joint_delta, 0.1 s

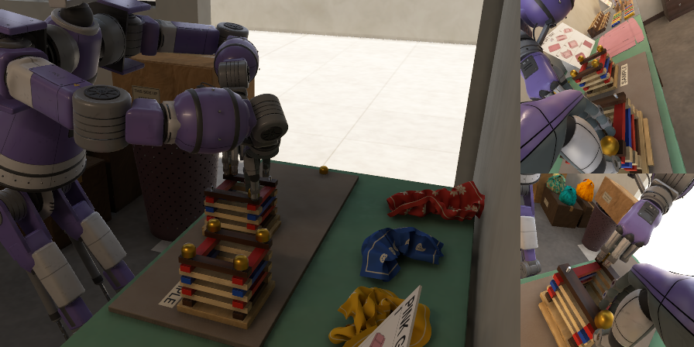R joints 105 24 -87 69 118 -76 -78, 517 -26 140, 0 0 -100, -45 89 0, 27, tips 15 26 124, 24 68 126, 7 68 125, -10 41 62. L joints 102 56 -91 125 73 -48 8, 414 78 139, 0 0 -100, -45 89 0, 28, tips 15 -26 124, 24 -68 126, 6 -68 125, -10 -41 64. Torso joints 445. Base. Camera 922 -1007 634, -34 85 -39, 93 37 1

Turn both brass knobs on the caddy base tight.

R517399489347512336265501t500500500m500500500r500500503 L399484597578266351851499t500500500i500500500m500500500r500500502 T499 B500500500
